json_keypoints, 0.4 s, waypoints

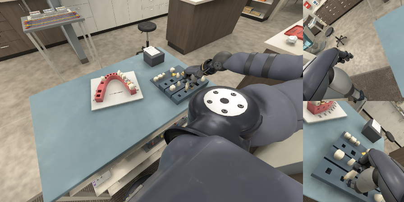R 243 -559 93, 0 0 -100, 97 -26 0, 7, tips 15 30 125, 16 59 126, 6 44 65, -10 41 57, -22 41 52. L 460 240 311, 0 0 -100, -100 0 0, 96, tips 15 12 123, 21 -106 124, 4 -106 125, -13 -107 122, -28 -104 102. Base. Head -52 52. Camera 97 -59 563, 38 -48 -79, -78 -62 0
{"right": {"points": [242.6, -558.9, 213.0, 229.8, -555.5, 93.0, 255.6, -562.4, 93.0], "thumb": [15.2, 29.6, 124.5], "index": [15.6, 58.6, 125.9], "middle": [6.2, 43.8, 64.8], "ring": [-9.8, 40.8, 57.4], "little": [-21.6, 40.8, 52.0]}, "left": {"points": [460.2, 239.8, 430.8, 402.2, 239.8, 310.8, 518.2, 239.8, 310.8], "thumb": [15.1, 12.0, 123.1], "index": [21.1, -105.7, 124.2], "middle": [4.0, -106.2, 125.3], "ring": [-12.5, -106.9, 121.5], "little": [-28.1, -104.4, 102.2]}, "base": [0.0, 0.0, 0.000], "head": [-0.901, 0.906]}

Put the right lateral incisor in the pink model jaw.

{"right": {"points": [280.9, -545.4, 263.6, 271.7, -541.5, 143.6, 290.1, -549.3, 143.6], "thumb": [16.1, 40.4, 122.1], "index": [17.1, 48.6, 122.7], "middle": [6.2, 44.8, 62.8], "ring": [-9.8, 42.0, 56.2], "little": [-21.3, 40.9, 51.8]}, "left": {"points": [460.0, 239.8, 430.5, 402.1, 239.7, 310.5, 518.1, 239.7, 310.6]}, "base": [0.2, 0.0, 0.000], "head": [-0.898, 0.906]}
